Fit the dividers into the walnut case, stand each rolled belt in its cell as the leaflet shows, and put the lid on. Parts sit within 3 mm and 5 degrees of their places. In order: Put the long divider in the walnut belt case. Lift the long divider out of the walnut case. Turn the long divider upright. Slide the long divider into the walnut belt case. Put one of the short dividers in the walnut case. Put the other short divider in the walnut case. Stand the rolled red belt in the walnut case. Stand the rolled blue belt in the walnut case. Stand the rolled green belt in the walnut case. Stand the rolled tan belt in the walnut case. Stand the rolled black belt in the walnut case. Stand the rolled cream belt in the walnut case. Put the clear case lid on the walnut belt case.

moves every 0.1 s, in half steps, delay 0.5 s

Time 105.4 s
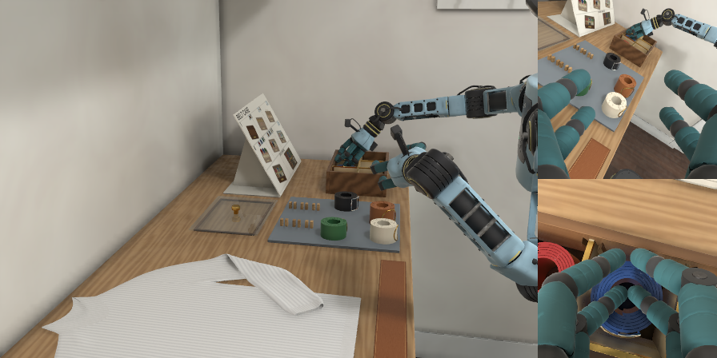C518 R564642738435576498494498600001t519492631i519510631m481507631r481493631e665585703 L569590552492520598590459516059t519538631i519462631m481462631r481538631e631629496

hold
R502484498
R502454498t500503499i500495498m500494498r500506498
R498428482i500496498m500495498r500505498
R491414447500498500500t500502498
R485422408498494500500m500495498r500504498
R478438375498492500500r500505498
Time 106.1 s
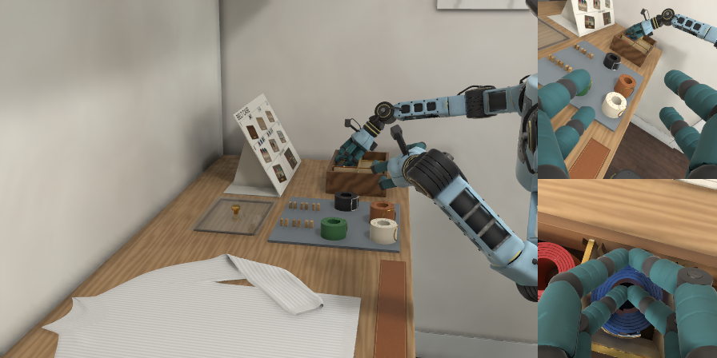C518 R564642738435576498494498600000t519495631i519508631m481506632r481494632e666585703 L569590552492520598590459516059t519538631i519462631m481462631r481538631e631629496

R474458355498492500500t500503499i500494498m500494497r500506497
R471474343498490500500
R471484337498490500500i500495498e484490498
R472488333498490500500e472494495
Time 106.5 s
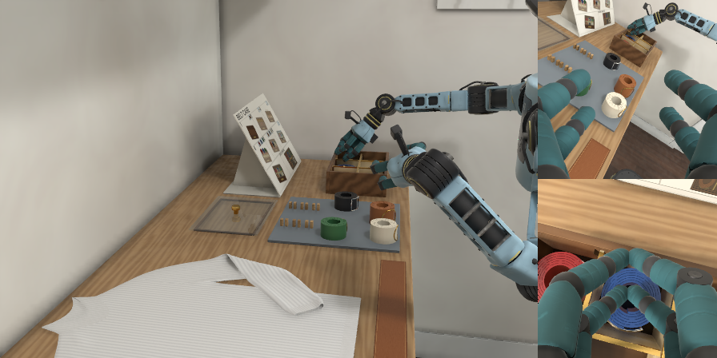C518 R563633736435576498494498600000t519495632i519508632m481506632r481494632e668581704 L569590552492520598590459516059t519538631i519462631m481462631r481538631e631629496

R470492330498490502500t500503498r500505497
R470496328498490502500
R470498328498490500500m500495497
R470498328498488500500
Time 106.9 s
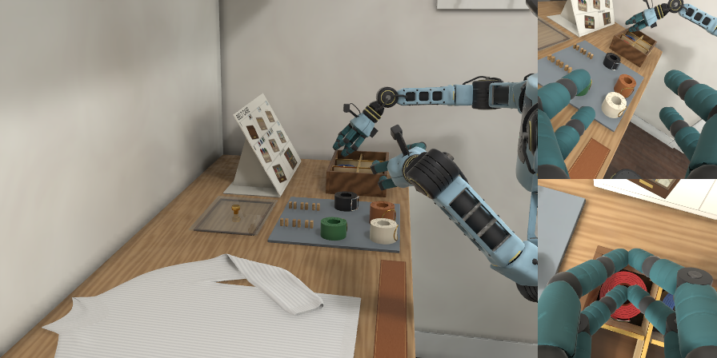C518 R559624714436576495490498599000t519495631i519507631m481506632r481494632e670579705 L569590552492520598590459516059t519538631i519462631m481462631r481538631e631629496

R470498330498488500500i500496498r500505498
R471500335498490502500
R473504341498490502500
R474508347498490502500
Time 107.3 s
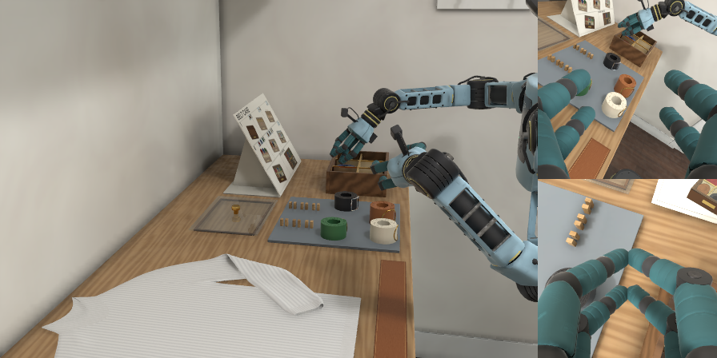C518 R554623687436576492485498599000t519495631i519507631m481506631r481494631e665578704 L569590552492520598590459516059t519538631i519462631m481462631r481538631e631629496

R476514353t500502499
R477520361498492502500i500496498m500496498r500504498
R478528371498492502500e432516437
R481540384
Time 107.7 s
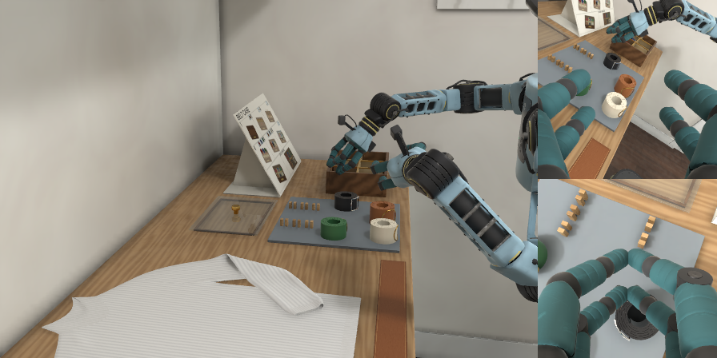C518 R549623659437576487479499598000t519495631i519507631m481506631r481494631e653581699 L569590552492520598590459516059t519538631i519462631m481462631r481538631e631629496

R485550402500494500500
R491564427
R494560453500496502500i500497498
R498544476
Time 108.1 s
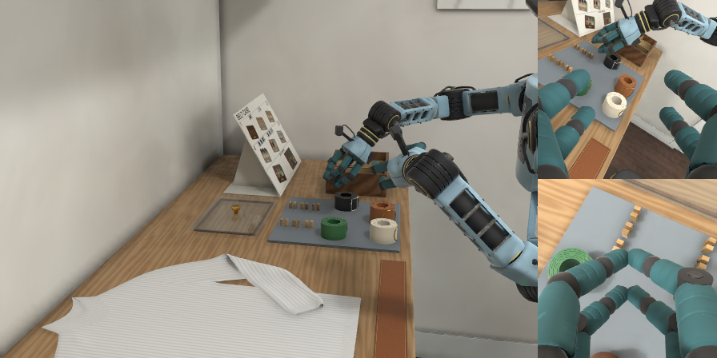C518 R545626634437576484475500597000t519494631i519507631m481506631r481494631e640584690 L569590552492520598590459516059t519538631i519462631m481462631r481538631e631629496

R501520492
hold
Rm500496498
hold
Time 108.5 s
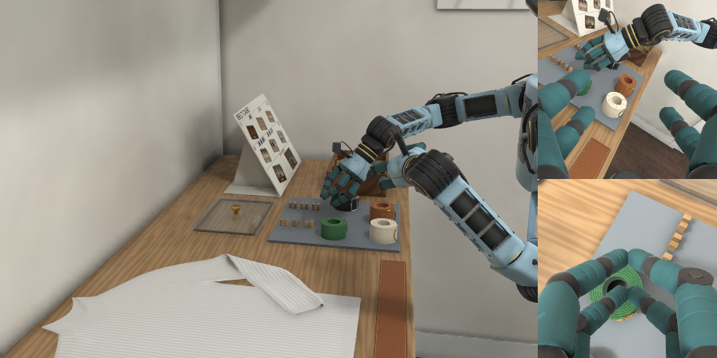C518 R542633617438576481472500596000t519494631i519507631m481507631r481494631e631588680 L569590552492520598590459516059t519538631i519462631m481462631r481538631e631629496

hold
Rr500503498
R504500502
R504500504
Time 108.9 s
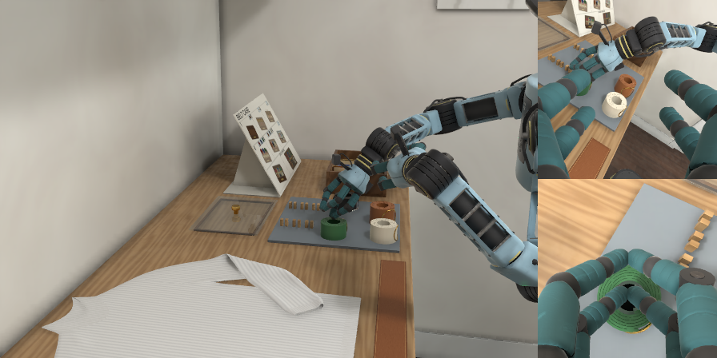C518 R541639614438576481471500596000t519494631i519508630m481507631r481494631e631590678 L569590552492520598590459516059t519538631i519462631m481462631r481538631e631629496

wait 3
R502506502
R502516502500502500500
R502522500m500497499
R502522500
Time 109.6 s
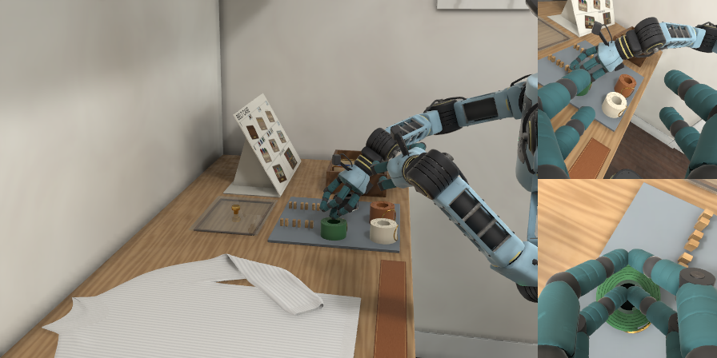C518 R541639614437576481471500596000t519494631i519508630m481506630r481493630e631591678 L569590552492520598590459516059t519538631i519462631m481462631r481538631e631629496

Rt500498500i500500499m500501500r500499500
Rt500491500i500507500m500509500r500491500
R504502500t500486501i500512501m500514501r500486501
Rr500486501
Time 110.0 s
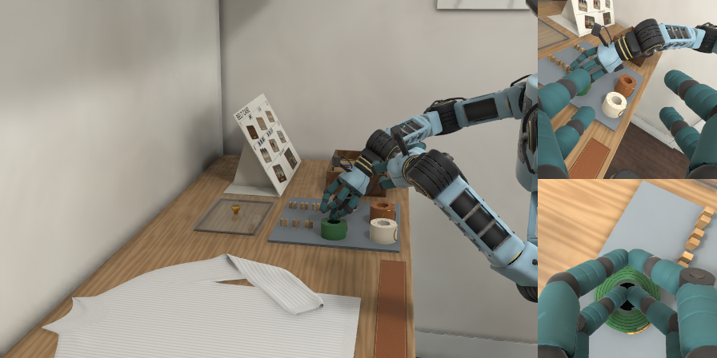C518 R541641614437576481471500596000t519494631i519508630m481506630r481493630e631591678 L569590552492520598590459516059t519538631i519462631m481462631r481538631e631629496

Rt500494500i500507501m500512501r500486502
Ri500502500m500513502r500486503
R504498500m500514503r500485504
R504490500m500515504r500484505
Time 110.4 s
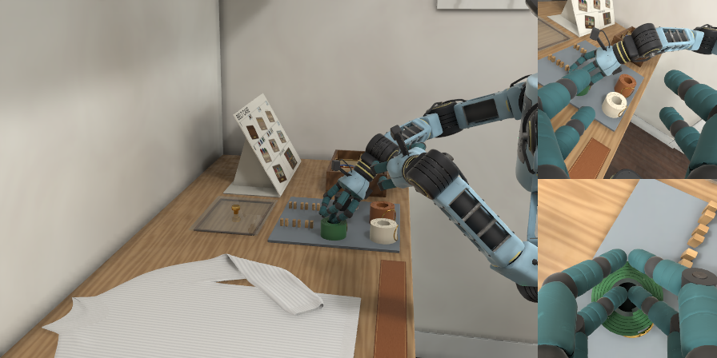C518 R541643614437576481471500596004t519490631i519510630m481509630r481492630e631592677 L569590552492520598590459516059t519538631i519462631m481462631r481538631e631629496

R504470502t500501500m500516505r500482505
R502448502m500517505r500481505
R502430502i500499500m500519505r500480505
R502424500m500520505r500478505
R502442500m500521505
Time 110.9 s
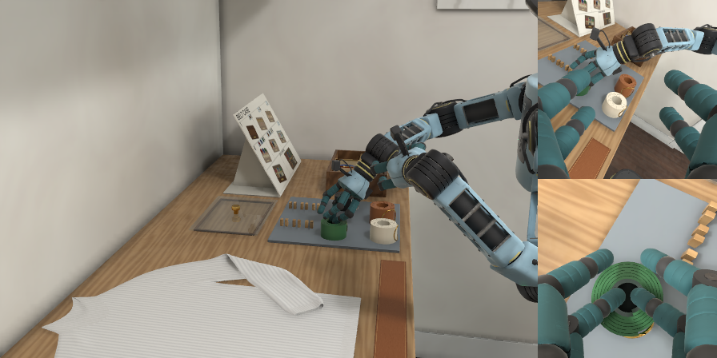C518 R541643614437576481471500596021t519481631i519518631m481510628r481490628e631592677 L569590552492520598590459516059t519538631i519462631m481462631r481538631e631629496

Rm500523506r500476506
Rm500524506r500474506
Rm500526506r500473506
Rm500528505r500471505
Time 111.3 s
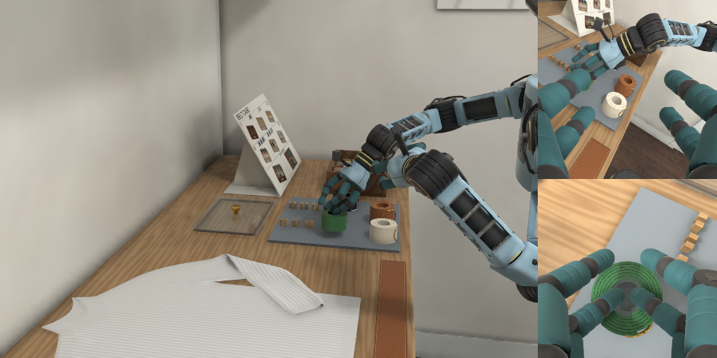C518 R541635614437576481471500596020t519482631i519518631m481510628r481490628e631590678 L569590552492520598590459516059t519538631i519462631m481462631r481538631e631629496

Rm500530505r500470505
R505482513500502500500m500532505r500469505
R509458531500506500500m500533505r500467504
R516442564498510500500m500535505r500466504
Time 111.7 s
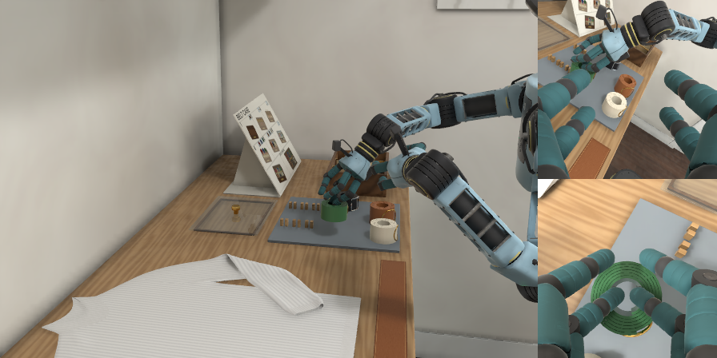C518 R541630614437576481471500596019t519482631i519517631m481509629r481489629e630587679 L569590552492520598590459516059t519538631i519462631m481462631r481538631e631629496

R523440599498514500500m500537505r500464504
R528450627498518500500m500538504r500463504
R533462644500520500500m500540504r500461504
R534474652500522498500m500542504r500460503
R535482658500524498500m500543503r500459503
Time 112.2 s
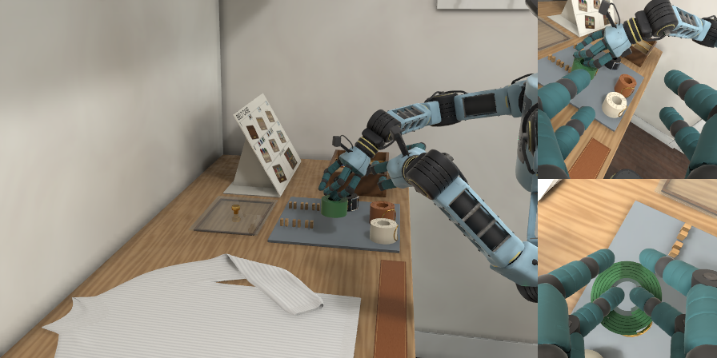C518 R541627616437576482473500596019t519482631i519517631m481510629r481489629e631585680 L569590552492520598590459516059t519538631i519462631m481462631r481538631e631629496

R535488660500524498500m500545503r500457503
R537492664500524500500m500546503r500456503
R537494664500524500500m500548502r500454502
R537496664500524500500m500550502r500453502
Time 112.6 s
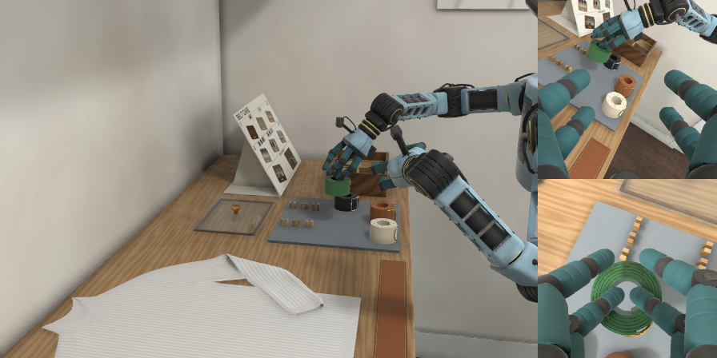C518 R545618637435575488483501598019t519482631i519517631m481510629r481489629e639582690 L569590552492520598590459515059t519538631i519462631m481462631r481538631e631629496

R537498664500526500500m500551501r500451501
R537498664500526500500m500552501r500450501
R537498664500526498500r500449501
R535498664500524498500e545486510
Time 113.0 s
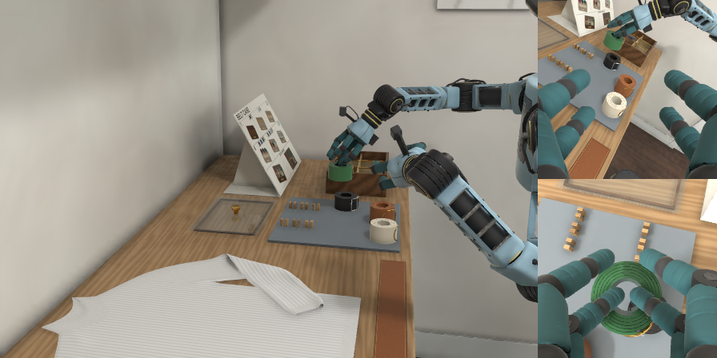C518 R550616664435576496496501600019t519482631i519517631m481510629r481490629e653579699 L569590552492520598590459515059t519538631i519462631m481462631r481538631e631629496

R535498660500524500500e537488508
R533498656500524500500e528488505
R534500652502524500500
R532502646502522500500
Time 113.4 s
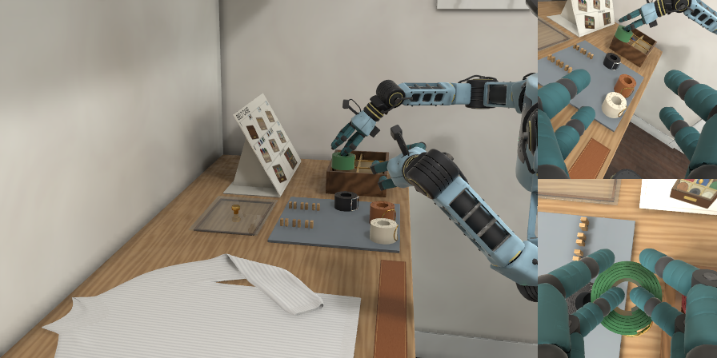C518 R556616691435576505510502600019t519482631i519517631m481510629r481490629e665578704 L569590552492520598590459516059t519538631i519462631m481462631r481538631e631629496

R533504640502522500500
R532506634500520500500
R528508627500520500500
R527510621500518500500
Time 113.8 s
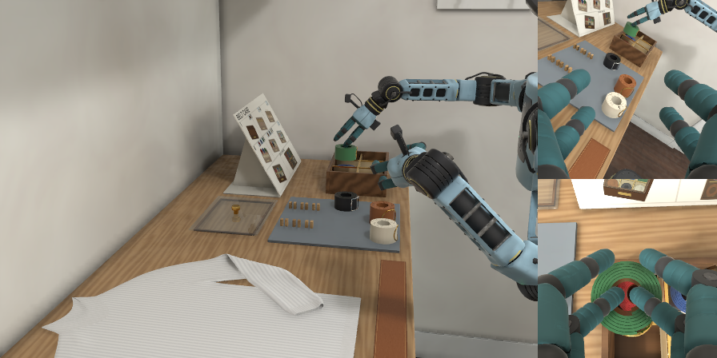C518 R561616718437576513523503597019t519482631i519517631m481510629r481490629e672576706 L569590552492520598590459516059t519538631i519462631m481462631r481538631e631628496

R524518609502518500500
R521526592502516500500
R516526566
R511518537
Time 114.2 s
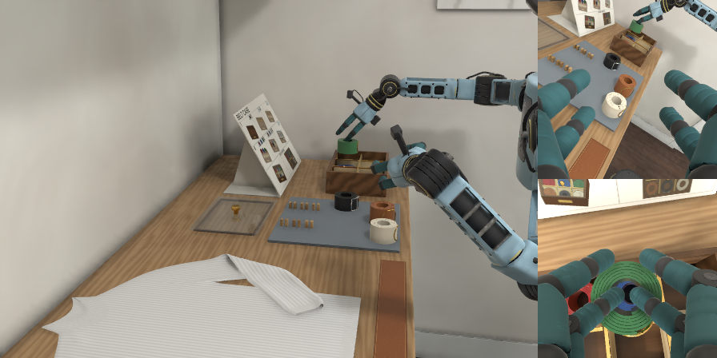C518 R565618741438576520534503594019t519482631i519517631m481510629r481490629e673576706 L569590552492520598590459516059t519538631i519462631m481462631r481538631e632628496

hold
hold
hold
hold
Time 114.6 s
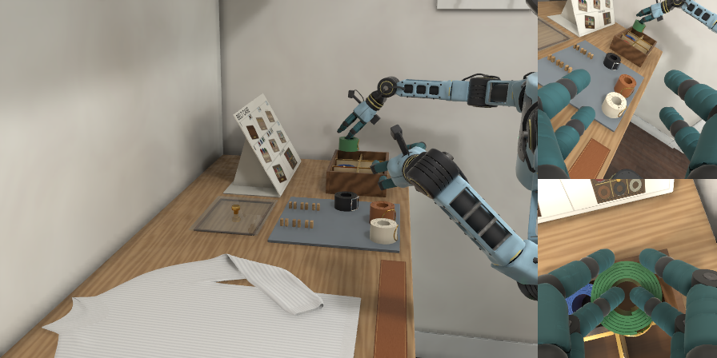C518 R569621759441576525542503591019t519482631i519517631m481510629r481490629e668577705 L569590552492520598590459516059t519538631i519462631m481462631r481538631e632628496

R500498496
hold
R501496494
R501496492
hold
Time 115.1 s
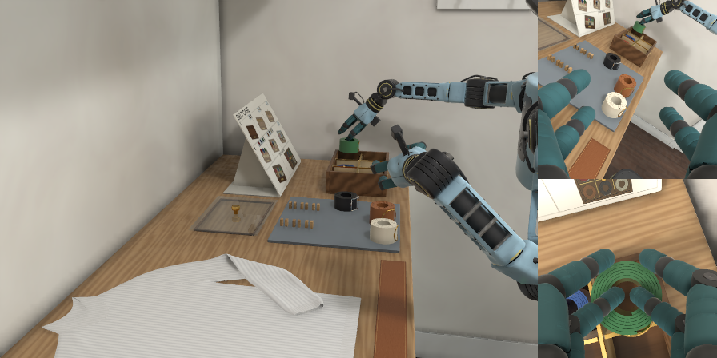C518 R570623763441576527544503590019t519482631i519517631m481510629r481490629e665578704 L569590552492520598590459516059t519538631i519462631m481462631r481538631e632628496

R501496494
hold
hold
R502520498500504498500
R502542500
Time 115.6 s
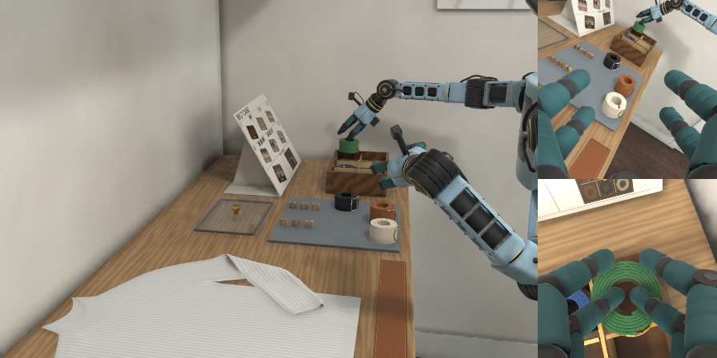C518 R569623762441576527544502590019t519482631i519517631m481510629r481490629e665578704 L569590552492520598590459516059t519538631i519462631m481462631r481538631e632628496

R502566500
R502574498502502500500
R504572498
R504560496
R502546496
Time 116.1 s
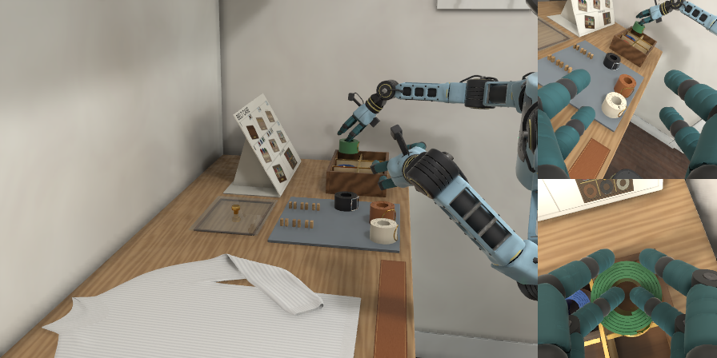C518 R569624762442577527545502589019t519482631i519517631m481510629r481490629e665578704 L569590552492520598590459516059t519538631i519462631m481462631r481538631e632628496

R502536496
R502522496
hold
hold
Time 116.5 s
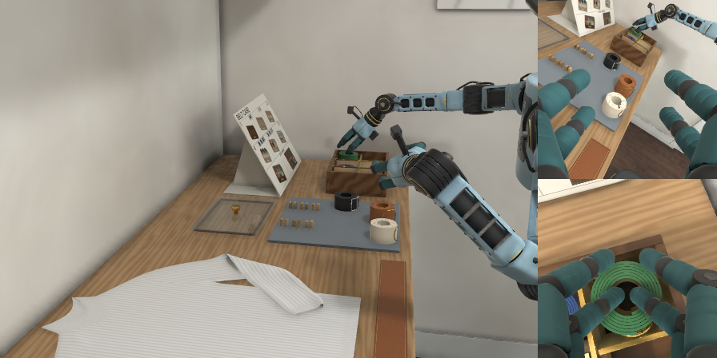C518 R569636762442577528546502589019t519482631i519517631m481510629r481490629e663582703 L569590552492520598590459516059t519538631i519462631m481462631r481538631e632628496

Rt500504500i500495500m500523506r500477506
Rm500506504r500494504
Rt500504500m500501502r500499502
Rt500504500i500495500m500499502r500502501
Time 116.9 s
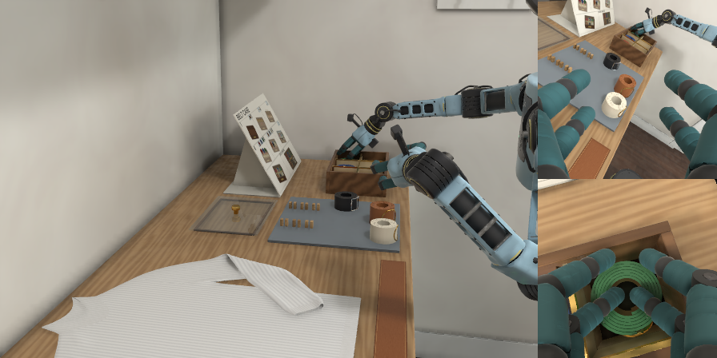C518 R569642762442576528546501589019t519483631i519517631m481510629r481490629e662585702 L569590552492520598590459516059t519538631i519462631m481462631r481538631e632628496

Rt500504500i500495500m500497501r500504500
Rt500504500m500497501
Rt500504500i500495500m500496500r500505500
Rt500504500i500495500
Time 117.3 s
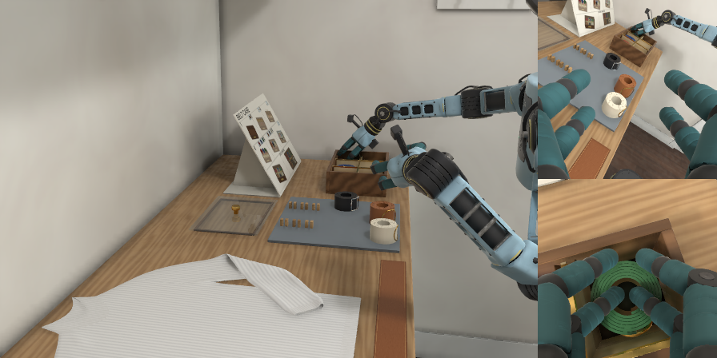C518 R569642762442576529546501589012t519486631i519514631m481509630r481490630e662585702 L569590552492520598590459516059t519538631i519462631m481462631r481538631e632628496

Rt500504500
Rt500501500i500499500r500502499
Rt500506497i500491495m500489495r500511495
Rt500507496i500488494m500486493r500514493
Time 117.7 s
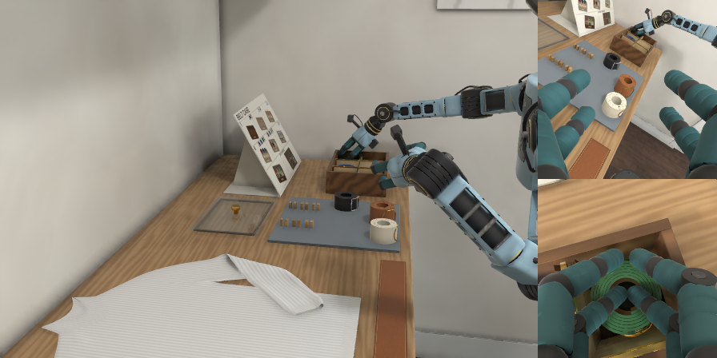C518 R569643762442576529546501589003t519490631i519509631m481507631r481492631e662585702 L569590552492520598590459516059t519538631i519462631m481462631r481538631e632628496

Rt500508496i500487494m500485493r500514493
Rt500502499i500496498m500493497r500506497
Rm500494498r500506498
Rt500501500r500505498
hold
R502498500t500502499m500494497
hold
Rm500495497
hold
Rr500505497
Ri500496498
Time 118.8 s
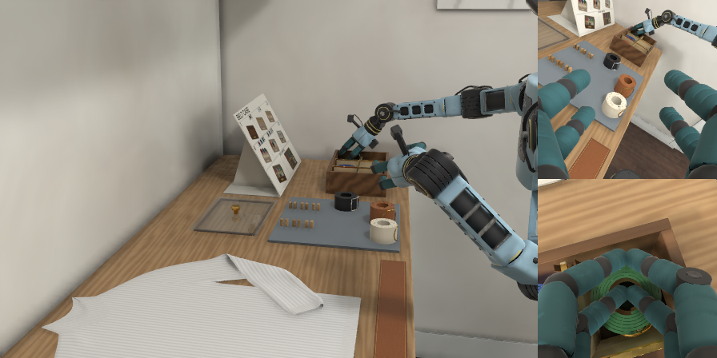C518 R569643762442576529546501589000t519493631i519506631m481506632r481494631e662585702 L569590552492520598590459516059t519538631i519462631m481462631r481538631e632628496

Rt500502499
R502482498
R502454498i500497499
R502426480500504500500m500496498r500504498
R505412448498510500500
R508418410498518498500
R512436379498524498500
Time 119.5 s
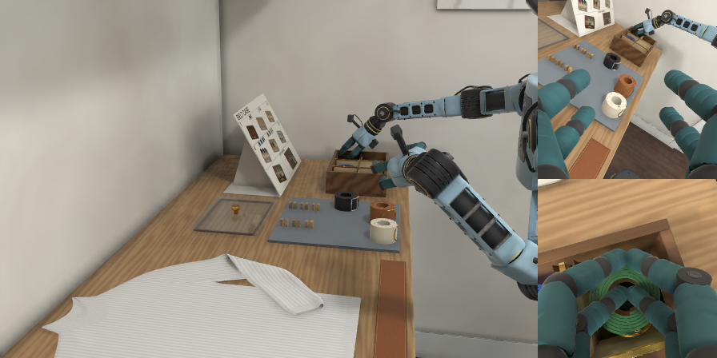C518 R569643762442576529546501589000t519493630i519506630m481506631r481494631e662585702 L569590552492520598590459516059t519538631i519462631m481462631r481538631e632628496

R512456356498528498500
R511470344498532498500
R509480338498534498500
R510488334496534498500e480500498
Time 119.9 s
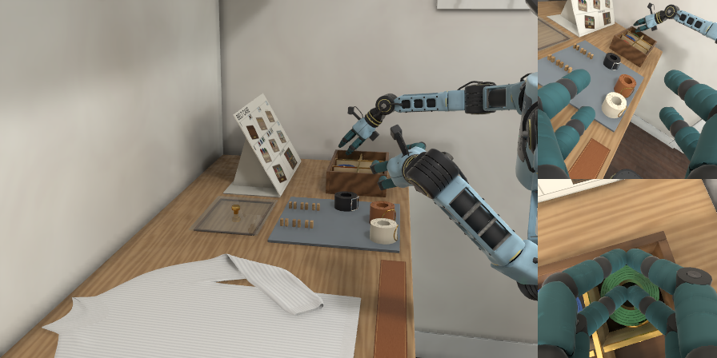C518 R569633760443576530548502588000t519493630i519506631m481506631r481493631e666581704 L569590552492520598590459516059t519538631i519462631m481462631r481538631e632628496

R510492332496534498500e464500497
R512496330496534498500r500504498e445508491
R512498330498536498500e423514483
R512498330498536498500
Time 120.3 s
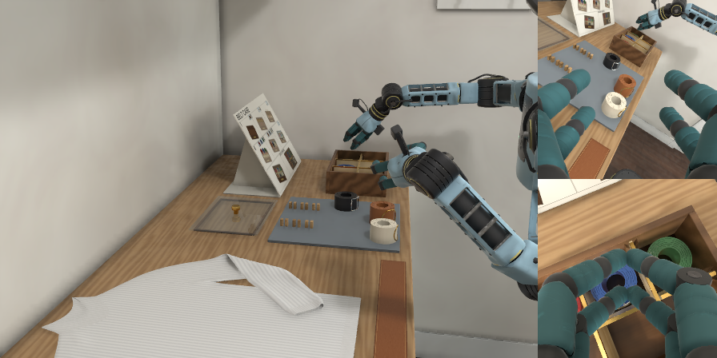C518 R571625739449577537560501580000t519493630i519506631m481506631r481493631e675577706 L569590552492520598590459515059t519538631i519462631m481462631r481538631e631628496

R512500330498536496500
R512500334498534496500
R511504338498532496500m500497498e381506443
R511506342498532496500e380486434
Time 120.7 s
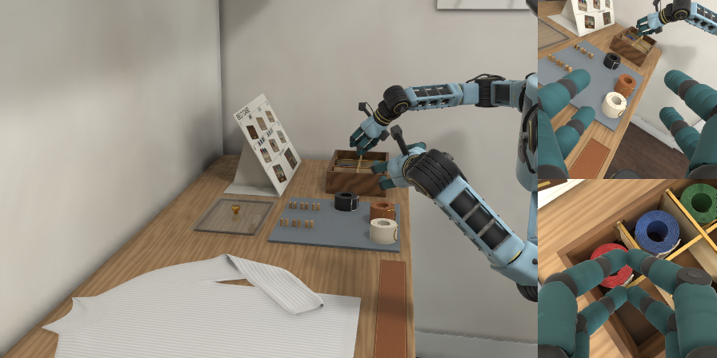C518 R573623712457579545574502567000t519493630i519506631m481506631r481493631e671577706 L569590552492520598590459516059t519538631i519462631m481462631r481538631e631629496

R510508350498532498500r500503498e382468427
R512514356498530498500e389458419
R510520368498528498500e400458412
R512528379498526496500e410458407
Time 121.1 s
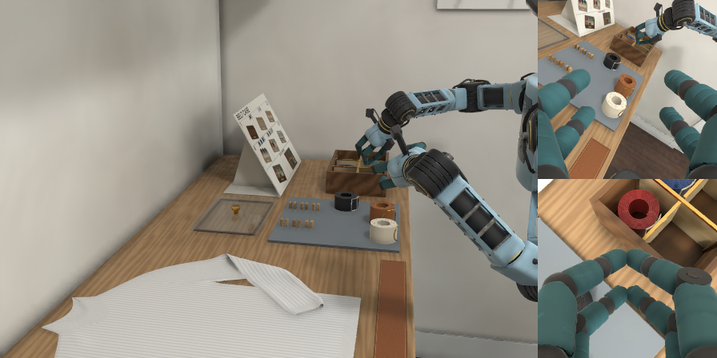C518 R575623685468579552586502551000t519493630i519506631m481506631r481493630e656580701 L569590552492520598590459516059t519538631i519462631m481462631r481538631e631628496

R510540396498522496500e430464417
R508552420498516498500e443472422
R507550446498510500500e463484444
R507532473498506500500e483490472
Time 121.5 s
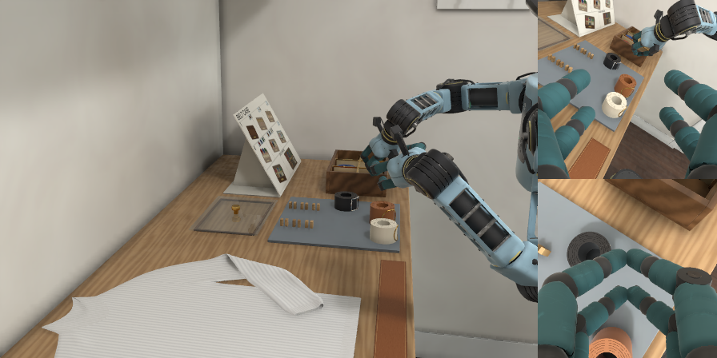C518 R577625661478580555593501535000t519493630i519506631m481506630r481493630e637577690 L569590552492520598590459516059t519538631i519462631m481462631r481538631e631629496

Re493492489
R502504498
hold
hold
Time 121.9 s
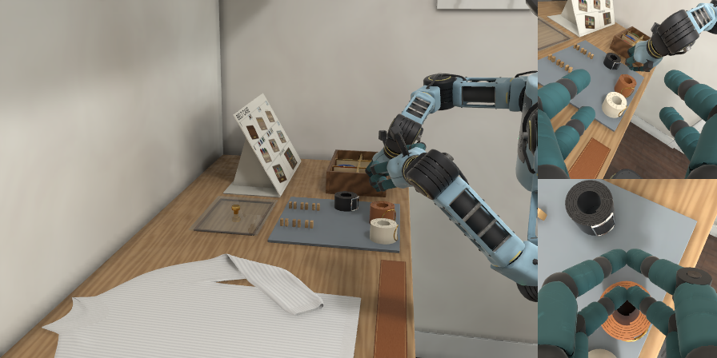C518 R579631643487581558597499523000t519493630i519506631m481506630r481493630e625571675 L569590552492520598590459516059t519538631i519462631m481462631r481538631e631628496

R502508502500498502500
R502518504
R501524506
R502524504498498500500r500503499
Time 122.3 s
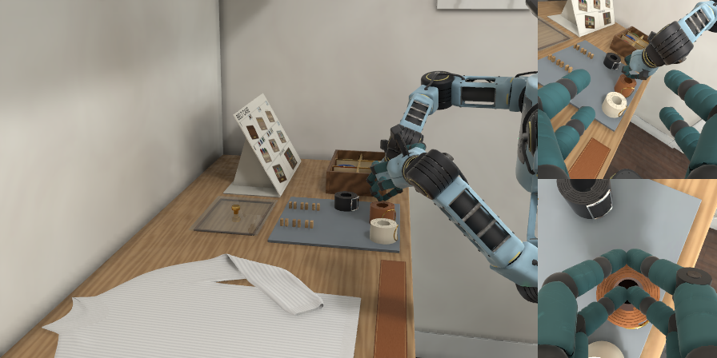C518 R579635639488581558598499521000t519493630i519506631m481506630r481493630e622570671 L569590552492520598590459516059t519538631i519462631m481462631r481538631e631629496

Rt500498500i500501499m500501500r500499500
R504508500t500492501i500508500m500510501r500491501
Rt500488501i500513500m500515501r500485501
Ri500512501r500484502
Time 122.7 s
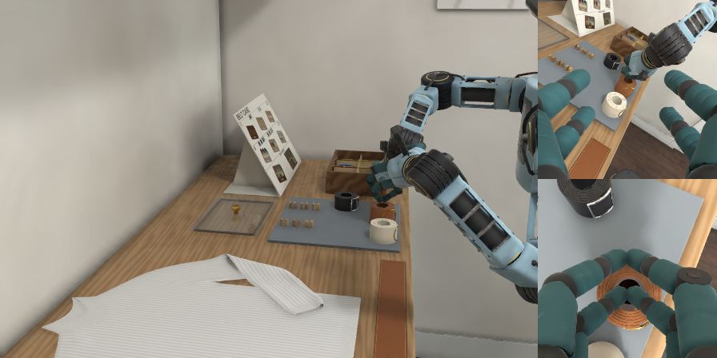C518 R579636639488581558598500521000t519493630i519506631m481506630r481493630e622570671 L569590552492520598590459516059t519538631i519462631m481462631r481538631e631629496

Rm500513501r500484502
Rm500513503r500483504
Rm500515503r500482504
Rm500516504r500480505
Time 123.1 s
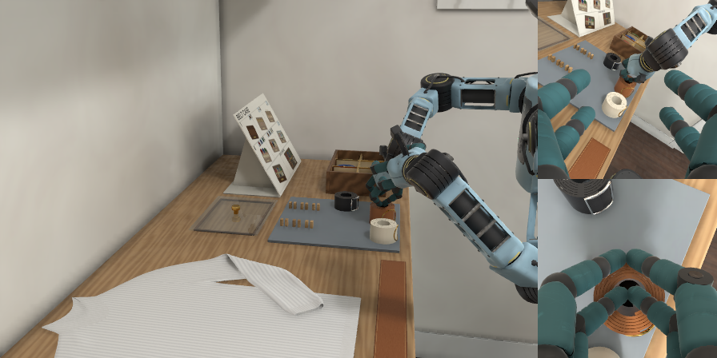C518 R579639640487581557598500522001t519491630i519507630m481508631r481493630e622571672 L569590552492520598590459516059t519538631i519462631m481462631r481538631e631629496

R500498500m500518504r500478505
R500490500m500519505r500476505
R500470500m500521505r500475506e498476500
R502448500m500523506r500473506e502452502
R504430500t500501500m500524506r500472506e502426498
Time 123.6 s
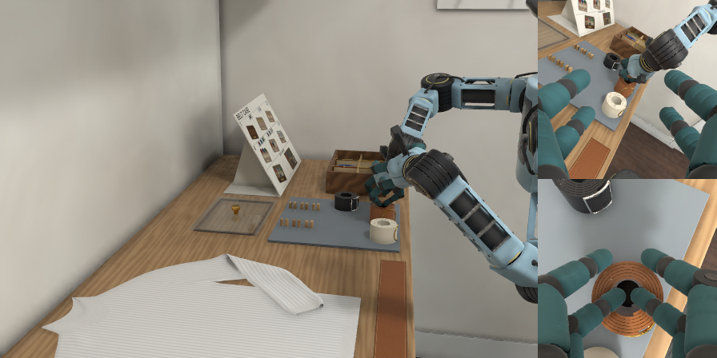C518 R579639640487581557598500522022t519481631i519519631m481511628r481491628e622571672 L569590552492520598590459516059t519538631i519462631m481462631r481538631e631629496

R504426500m500527506r500471505e503428494
R504444500m500529506r500469505
Rm500532506r500468505
R502486502m500534505r500466504
Rm500536505r500465504
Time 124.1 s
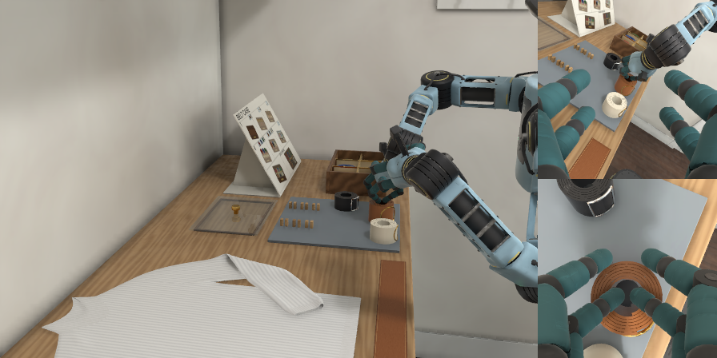C518 R579637640487581557598500522022t519481631i519519631m481510628r481490628e622568672 L568590552492520598590459516059t519538631i519462631m481462631r481538631e631629496

Rm500538505r500463504
Rm500540504r500461504
Rm500542504r500460504
R504494502m500544503r500458503
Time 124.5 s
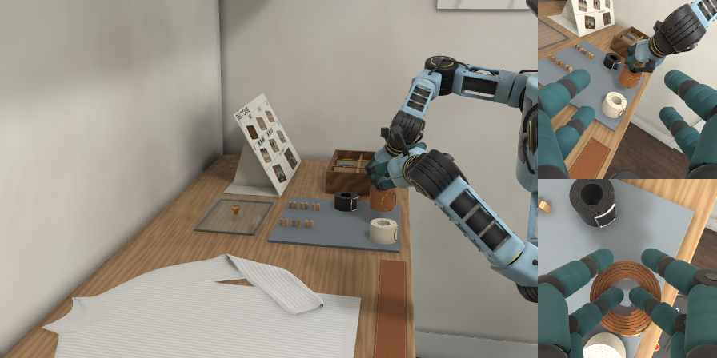C518 R579627639487581557598500522021t519481631i519519631m481509628r481489629e623559672 L569590552492520598590459515059t519538631i519462631m481462631r481538631e631629496

R504468516500494502500m500546503r500456503
R504440539500486502500m500548502r500455502
R507430577500474500500m500550502r500453502
R509436615500462500500m500552501r500451502
R512454646500452500500m500553501r500450501
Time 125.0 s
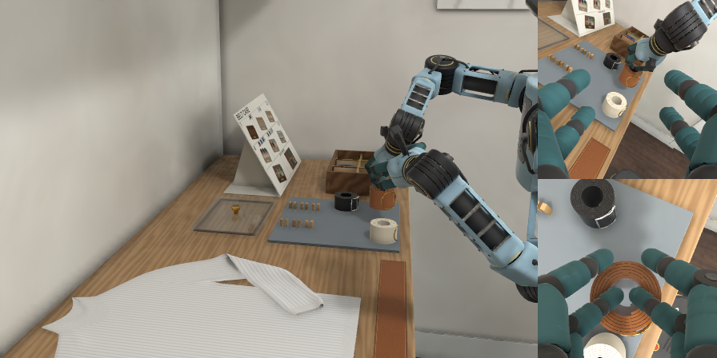C518 R579626640487581557598500522021t519481631i519519631m481509628r481489629e623559672 L569590552492520598590459516059t519538631i519462631m481462631r481538631e631629496

R513472662500446500500m500554501r500448501
R514486668502444500500r500448500
R514492670502442500500
R514498666502442500500e669534566
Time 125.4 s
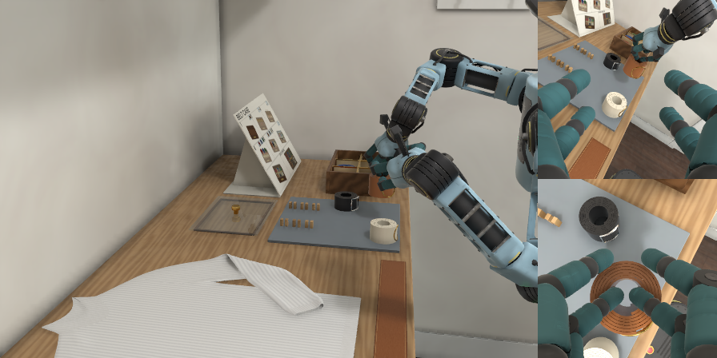C518 R579618647482581555595500531021t519481631i519519631m481509628r481489629e628554677 L569590552492520598590459515059t519538631i519462631m481462631r481538631e631629496

R513502664502444502500e656540545
R511508656502448502500e632540527
R510514644502452502500
R509526619502460502500
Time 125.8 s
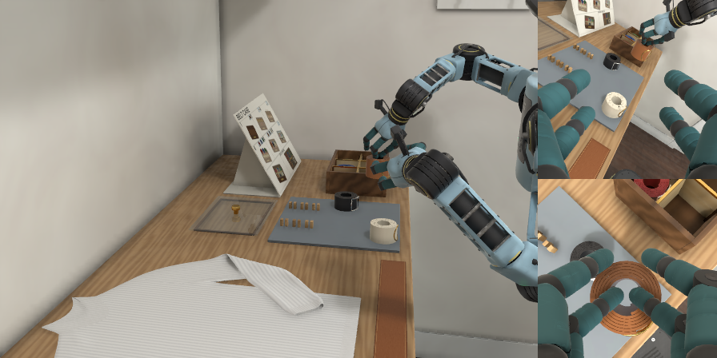C518 R579613673466582547581500558021t519482631i519519631m481509628r481489629e650553697 L569590552492520598590459515059t519538631i519462631m481462631r481538631e631629496

R507536593502470502500
R507530557500482502500
R503516528
hold
